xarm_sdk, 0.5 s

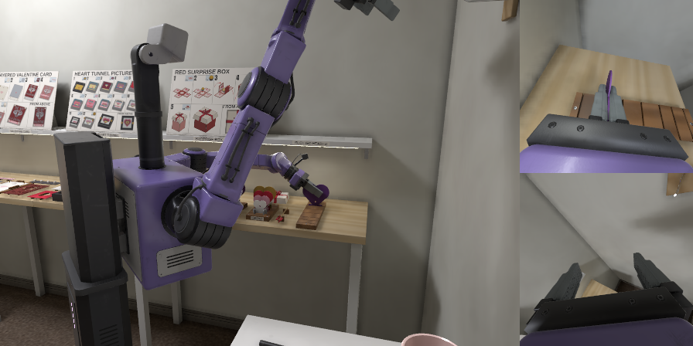R 547 -277 673, 89 -11 -44, -25 -93 -27, 94. L 760 133 73, 52 -65 -55, -78 -62 0, 6. Base. Camera -241 -913 496, 55 80 -23, 83 -56 0
right.set_servo_cartesian([547.1, -277.0, 673.4, -148.5, -58.8, -42.7])
right.set_gripper_position(850)
left.set_servo_cartesian([759.5, 133.3, 72.8, -179.7, -56.9, -51.7])
left.set_gripper_position(53)
base.move(0.0, 0.0, 0.0)

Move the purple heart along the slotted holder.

right.set_servo_cartesian([547.0, -277.0, 673.5, -148.5, -58.8, -42.7])
left.set_servo_cartesian([738.1, 146.5, 91.0, -179.5, -62.6, -51.9])
left.set_gripper_position(0)
